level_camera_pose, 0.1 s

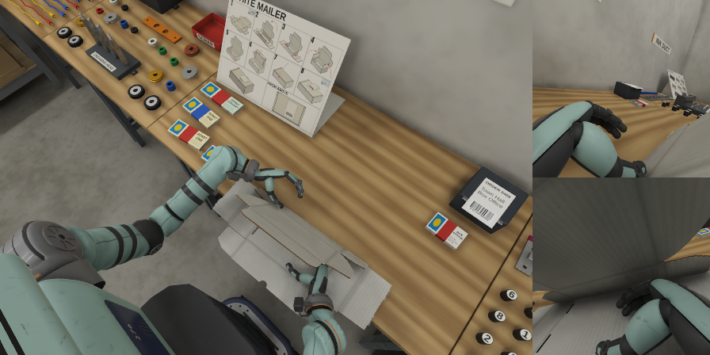R 16 806 193, -63 42 65, 75 9 66, 47, tips 13 9 104, 18 70 105, 3 68 105. L 0 772 341, 46 45 -77, -89 15 -44, 44, tips 14 -11 104, 18 -67 105, 4 -68 106. Base. Camera 1678, -7 88 47, 100 8 0
R504702298437542565575509566047t500500500i500500500m500500500 L500693335546545423411515456044t500500500i500500500m500500500 B500500500

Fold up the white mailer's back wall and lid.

R504704298437543564574512566054m489512501 L501693338546541421412510454041t498498501i500503500m500502500
